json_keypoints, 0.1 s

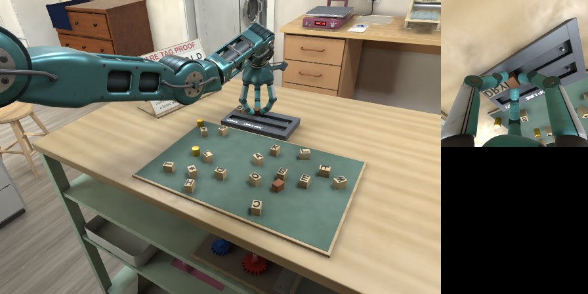R 710 -94 44, 0 0 -100, -89 -46 0, 23, tips 0 -22 152, 14 8 150, -18 10 152. Base. Camera -90 -481 494, 69 46 -55, 52 -85 -6
{"arm": {"points": [710.1, -93.9, 163.7, 729.0, -84.1, 43.6, 690.9, -103.7, 43.7], "thumb": [0.0, -21.7, 151.9], "index": [14.3, 8.2, 150.1], "middle": [-18.1, 10.5, 151.9]}, "base": [0.0, 0.0, 0.000]}

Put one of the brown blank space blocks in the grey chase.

{"arm": {"points": [710.2, -93.9, 159.6, 722.6, -87.5, 39.6, 697.4, -100.4, 39.6], "thumb": [0.0, -18.4, 150.7], "index": [14.6, 8.3, 150.5], "middle": [-15.1, 6.5, 150.8]}}
